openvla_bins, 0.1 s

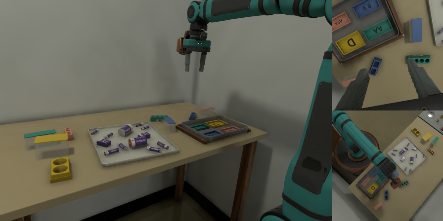R 124 -182 936, -6 95 29, -93 6 -37, 59. Camera 367, 6 -95 -29

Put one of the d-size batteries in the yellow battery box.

116 130 124 126 133 128 97
